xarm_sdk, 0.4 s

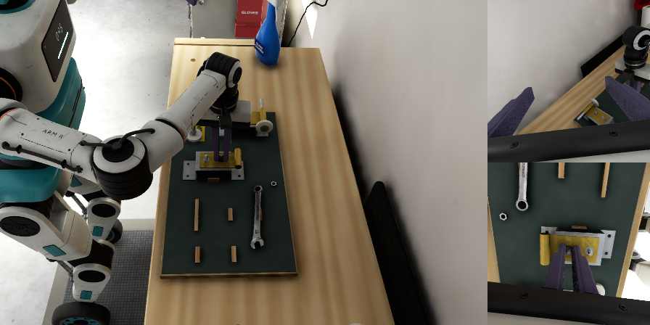R 498 -131 959, 0 0 -100, -99 11 0, 12. L 476 154 1256, 76 -55 -34, -62 -77 -15, 128. Base. Camera 466 -831 1747, 8 65 -76, 100 -6 5
right.set_servo_cartesian([497.7, -130.8, 959.5, 180.0, -0.1, -96.2])
right.set_gripper_position(82)
left.set_servo_cartesian([476.0, 153.8, 1256.4, -156.2, -68.3, -61.1])
left.set_gripper_position(850)
base.move(0.0, 0.0, 0.0)

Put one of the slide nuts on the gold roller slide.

right.set_servo_cartesian([497.6, -130.9, 958.5, 180.0, -0.1, -106.8])
right.set_gripper_position(59)
left.set_servo_cartesian([476.2, 153.8, 1256.2, -156.3, -68.3, -61.1])
base.move(0.1, 0.0, 0.0)
